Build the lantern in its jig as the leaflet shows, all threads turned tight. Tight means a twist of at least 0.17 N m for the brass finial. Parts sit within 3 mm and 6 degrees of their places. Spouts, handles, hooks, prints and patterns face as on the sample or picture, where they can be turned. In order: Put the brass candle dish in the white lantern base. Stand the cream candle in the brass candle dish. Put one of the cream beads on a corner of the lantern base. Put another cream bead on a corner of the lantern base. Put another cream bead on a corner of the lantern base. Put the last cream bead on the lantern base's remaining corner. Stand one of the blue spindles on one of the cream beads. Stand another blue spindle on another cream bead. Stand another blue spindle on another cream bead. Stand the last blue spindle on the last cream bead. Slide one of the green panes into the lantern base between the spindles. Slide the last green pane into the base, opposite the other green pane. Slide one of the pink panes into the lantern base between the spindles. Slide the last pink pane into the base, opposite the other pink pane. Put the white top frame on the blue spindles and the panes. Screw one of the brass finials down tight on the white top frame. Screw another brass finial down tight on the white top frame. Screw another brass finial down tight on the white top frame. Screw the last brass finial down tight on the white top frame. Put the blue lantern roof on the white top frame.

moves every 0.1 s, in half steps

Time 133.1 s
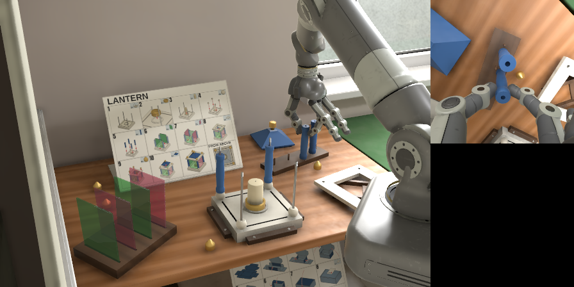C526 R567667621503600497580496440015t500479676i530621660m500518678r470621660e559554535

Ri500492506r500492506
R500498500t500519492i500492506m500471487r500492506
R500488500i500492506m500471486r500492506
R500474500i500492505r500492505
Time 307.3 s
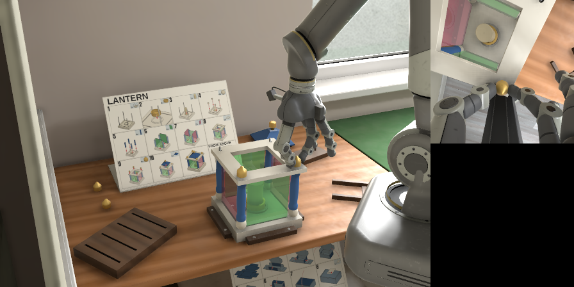C526 R548647534500600500582500557016t500479675i530596676m500518677r470595676e587511474

R500500500500592500500
R500500500500566500500
R500500502500536500500
R500500502500516500500
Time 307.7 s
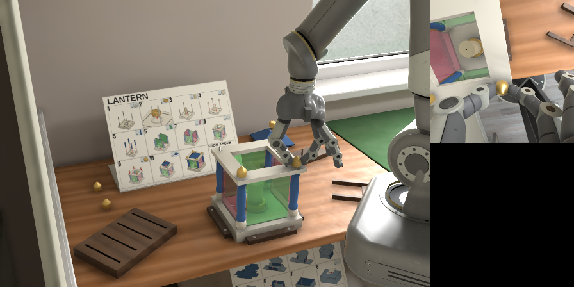C526 R548647534500600500599500512016t500479675i530596676m500518677r470595676e587511473

R500500500500508500500
hold
hold
R500500502500510500500
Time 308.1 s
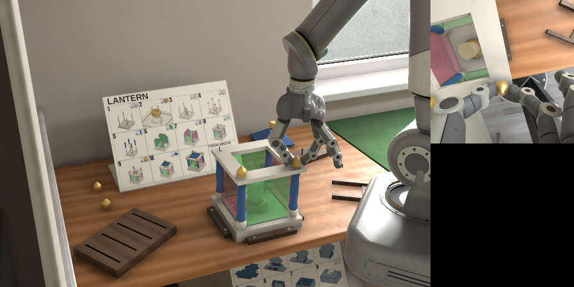C526 R548647534500600500600500509016t500479675i530596676m500518677r470595676e587511473

R500500502500520500500
R500500500500522500500
R502500500500520500500
R502500500500522500500
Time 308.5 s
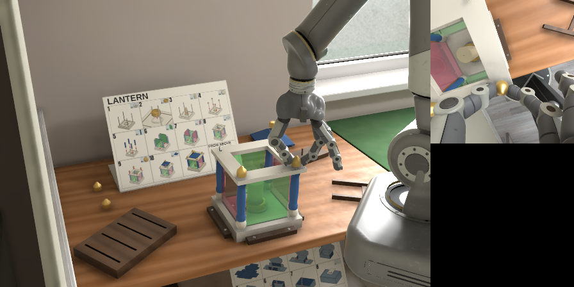C526 R548647534500600500600500497016t500479675i530596676m500518677r470595676e588511473

R500500500500522500500
R500502502500516500500
hold
R501500504500504500500
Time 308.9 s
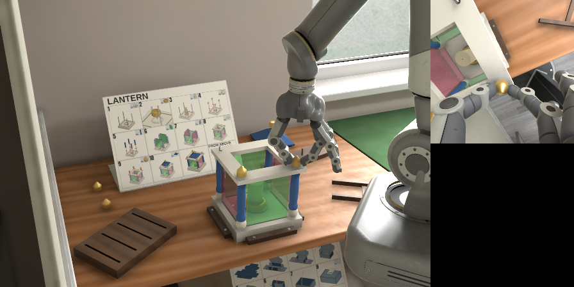C526 R548647534500600500599500487016t500479675i530596676m500518677r470595676e587511473

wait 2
Rt500514494m500479491
Rt500499500m500499500
Rt500498500m500501500
Rt500498500m500502500
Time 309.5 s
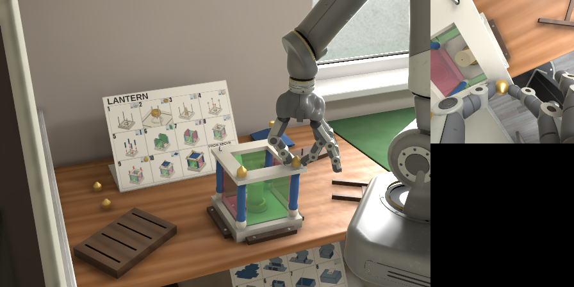C526 R548647534500600500599500486019t500477675i530596676m500519677r470595676e587511473

R500502502t500497500m500503500
Rt500492500i500508496m500508500r500508496
Rt500484500i500517491m500517500r500517491
Rt500487500i500517490m500514500r500520489
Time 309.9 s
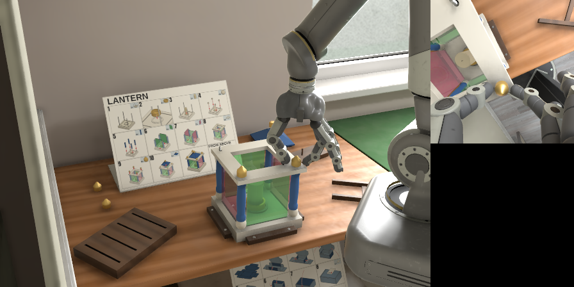C526 R548647534500600500599500485034t500470676i530603673m500527677r470602673e587511473

Rt500492500i500516489r500516489
Ri500513490r500512491
R500498500i500511491r500510492
R500490500r500507494
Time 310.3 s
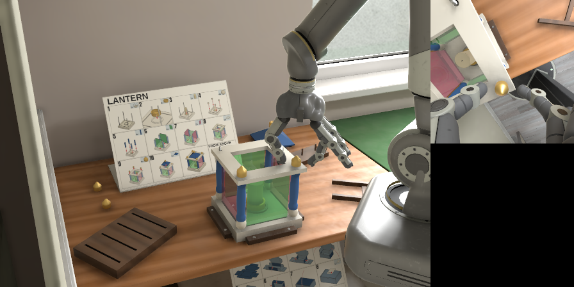C526 R548647534500600500599500485051t500462676i530619662m500536677r470619662e587511473

R500480500i500504497
R500462500r500501499
R500448500r500504496
R502442500
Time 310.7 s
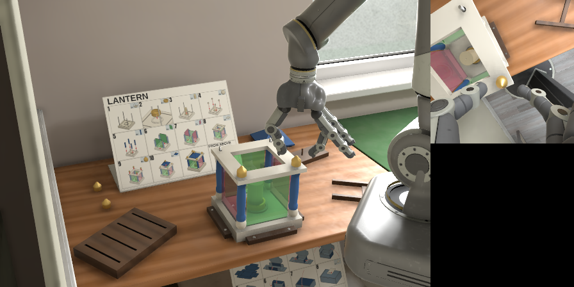C526 R548639534500600500599500485051t500462676i530625657m500537677r470622660e592510469

R500446500r500504496
R498460500
R498476500
R500490500r500504496
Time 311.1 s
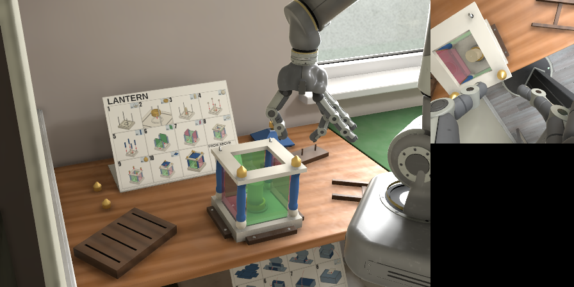C526 R548630534500600500599500485051t500462676i530625657m500537677r470622659e597510465

hold
Rr500503497
hold
B500500502
B495500512
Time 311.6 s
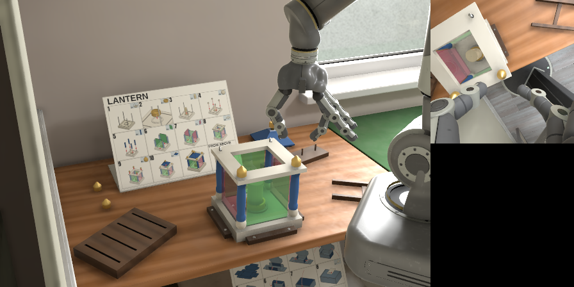C526 R548630534500600500599500486051t500462676i530625657m500537677r470621660e597510465

B488500529
R502498498 B481499551
R501498496r500503497 B477498567
B475498572
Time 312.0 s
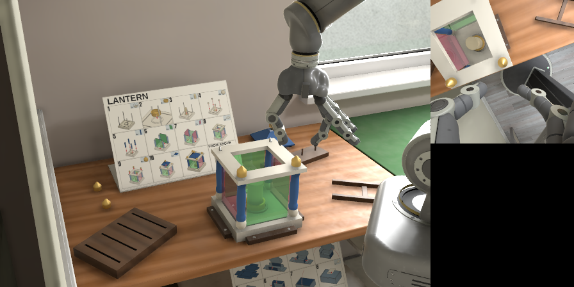C526 R547630524500600500600500496051t500462676i530625657m500537677r470621660e603510461

B477498566
R500500500r500503497 B482498553
B490499534
B497499515
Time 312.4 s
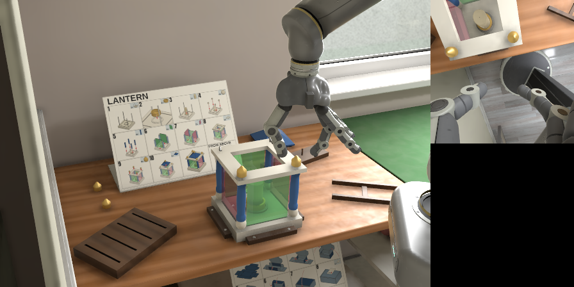C526 R545629512500600500600500509051t500462676i530625657m500537677r470620661e610510457

R499502504r500503497 B500499509
B500499514
Rr500503497 B499499525
R500498498r500503497 B499499535
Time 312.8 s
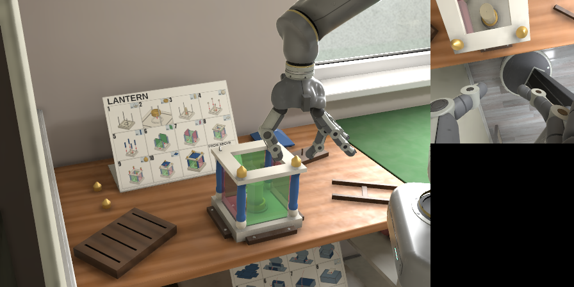C526 R542630509500600500599500514051t500462676i530625657m500537677r470618663e609510456

Rr500503497 B499499545
B500499552
R500500498r500505496 B500499559
B500499565
